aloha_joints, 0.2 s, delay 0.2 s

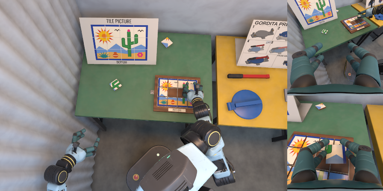R joints -50 -9 33 140 5 -40 109, 278 -472 70, 62 -52 -59, -64 -77 0, 24, tips 19 -21 129, 19 19 129, -19 35 131, -19 -31 131. L joints 20 58 -14 129 98 -66 59, 413 116 264, 21 -79 -57, -97 -26 0, 61, tips 19 39 131, 19 -38 131, -19 -39 131, -19 39 131. Torso joints 768. Base. Camera 155 33 1368, 20 -20 -96, -70 -72 0
[0.344, 1.016, -0.245, 2.253, 1.707, -1.159, 1.036, 0.54, 0.019, 0.039, 0.131, 0.019, -0.038, 0.131, -0.019, -0.039, 0.131, -0.019, 0.039, 0.131, -0.877, -0.158, 0.583, 2.452, 0.087, -0.697, 1.898, 0.21, 0.019, -0.021, 0.129, 0.019, 0.019, 0.129, -0.019, 0.035, 0.131, -0.019, -0.031, 0.131, 0.768, 0.000, 0.000, 0.000]

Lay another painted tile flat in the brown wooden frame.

[0.341, 1.017, -0.242, 2.253, 1.709, -1.158, 1.034, 0.55, 0.019, 0.039, 0.132, 0.019, -0.038, 0.131, -0.019, -0.040, 0.131, -0.019, 0.039, 0.131, -0.877, -0.229, 0.564, 2.468, 0.008, -0.694, 1.929, 0.22, 0.019, -0.021, 0.129, 0.019, 0.019, 0.129, -0.019, 0.027, 0.130, -0.019, -0.022, 0.129, 0.768, 0.000, 0.000, 0.000]
